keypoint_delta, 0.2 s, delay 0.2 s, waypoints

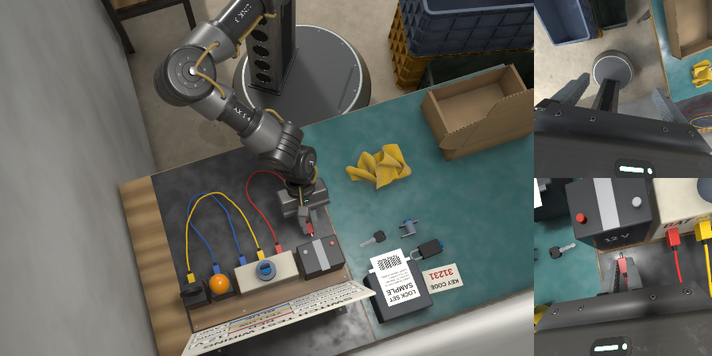R 47 1241 311, 16 86 -49, -95 0 -31, 14. L 404 929 906, 0 100 0, -34 0 -94, 110. Base. Camera 1301, -4 94 33, 100 4 0

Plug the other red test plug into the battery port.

R505500481489500498515500506 L500500501 B500500500
